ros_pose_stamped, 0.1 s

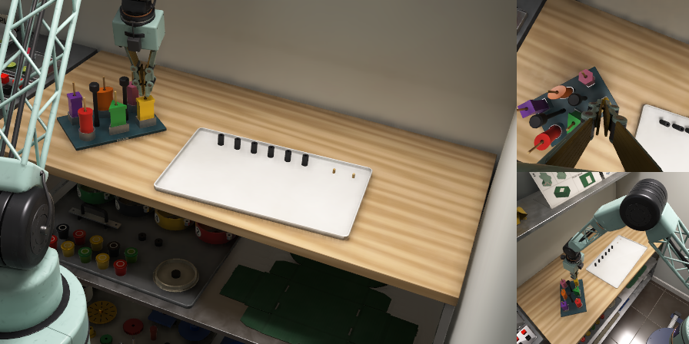R 865 225 986, 19 5 -98, 26 -96 0, 4. Base. Camera -692 -732 1987, 76 29 -57, 40 -91 7
pose: {position: {x: 0.8649, y: 0.2247, z: 0.9857}, orientation: {x: -0.986, y: -0.132, z: -0.100, w: 0.013}}
gripper: {position: 0.0038}
base: {forward: 0.0000, left: 0.0000, turn_left: 0.000}

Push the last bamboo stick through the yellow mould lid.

pose: {position: {x: 0.8648, y: 0.2248, z: 0.9849}, orientation: {x: -0.986, y: -0.132, z: -0.100, w: 0.014}}
gripper: {position: 0.0198}
base: {forward: 0.0000, left: 0.0001, turn_left: 0.000}
